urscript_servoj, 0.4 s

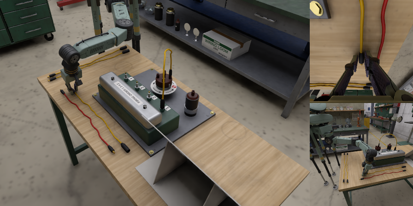R joints -10 88 83 61 -101 -97 98, 783 -263 23, -24 -14 -96, 50 -87 0, 18. Torso joints 621. Base. Camera 1867 -32 864, -73 13 -67, 17 99 1
servoj([-0.1718, 1.5362, 1.4503, 1.0630, -1.7608, -1.6969, 1.7038])
rq_move(216)
set_torso([0.621])
set_base([0.000, 0.000, 0.0000])

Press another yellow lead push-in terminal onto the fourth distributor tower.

servoj([-0.1656, 1.5345, 1.4505, 1.0494, -1.7638, -1.7032, 1.7092])
rq_move(255)
set_base([0.000, 0.000, 0.0001])
